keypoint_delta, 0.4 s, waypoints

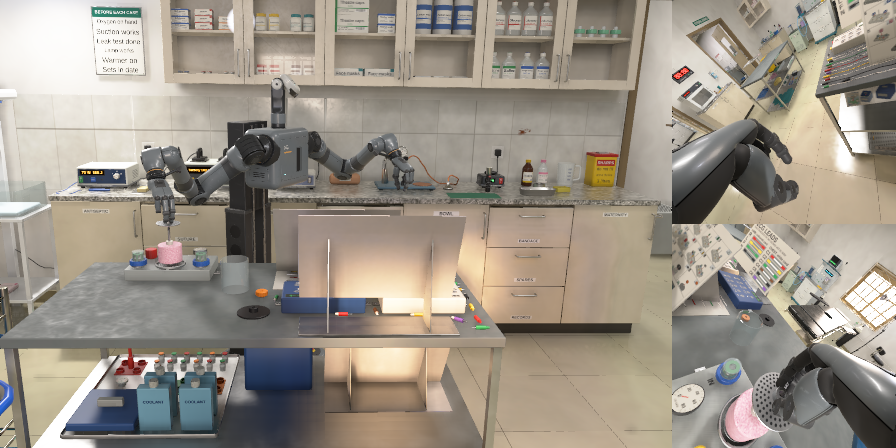R -572 447 1876, 1 100 0, 47 -1 -88, 13, tips 16 35 123, 25 66 125, 6 62 124, -14 42 56. L 304 434 2477, 1 100 0, -72 1 70, 12, tips 17 -27 123, 25 -66 125, 6 -44 75, -13 -40 67. Base. Camera 656, 0 24 97, 100 -2 0

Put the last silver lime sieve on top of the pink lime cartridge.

R500512501508501487497500509t501509497i500496499m500496498r500500500 L500500500497500503504500497t500500500i500500500m500500500r500500499 B500500500
